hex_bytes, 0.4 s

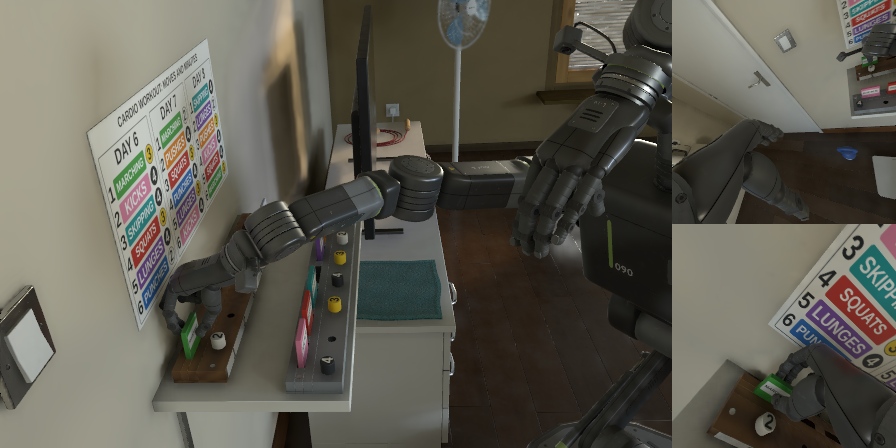R -269 576 786, -27 96 3, -96 -27 7, 18, tips 15 30 125, 24 63 125, 6 63 126, -10 40 62, -22 40 57. L 224 322 595, 0 100 0, 85 0 52, 96, tips 15 12 123, 21 -106 124, 4 -106 125, -13 -107 122, -28 -104 102. Base. Camera 1501, -3 46 89, 100 7 0

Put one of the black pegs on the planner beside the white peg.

87C6AF5BE80582E759A997FF7AC8008008598008008588008017FE8207FC80380E800800800800800800000800800800800800800800800800800800800800800800800800800
